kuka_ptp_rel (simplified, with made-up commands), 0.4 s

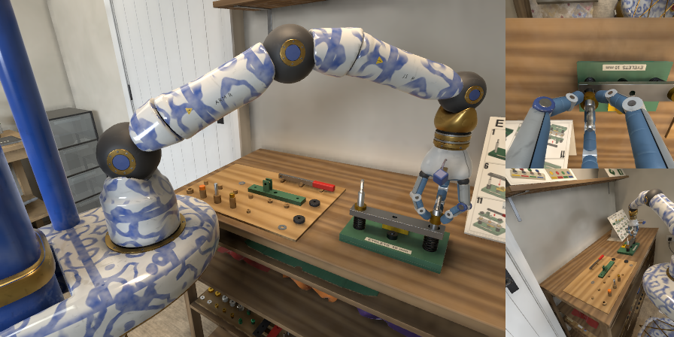R joints 35 57 -6 54 4 70 -112, 542 -379 113, -2 0 -100, 30 95 -1, 22, tips 0 -19 146, 17 9 147, -17 10 146. Torso joints 534. Base. Camera -104 -559 464, 59 72 -38, 76 -65 -6

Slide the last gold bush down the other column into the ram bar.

PTP_REL {A1 0.07, A2 0.80, A3 0.10, A4 0.28, A5 -0.01, A6 -1.08, A7 -0.02}
GRIP(6.4)
SET_thumb({thumb_x 0.0, thumb_y 0.9, thumb_z -0.9})
SET_index({index_x -1.3, index_y -0.2, index_z 0.7})
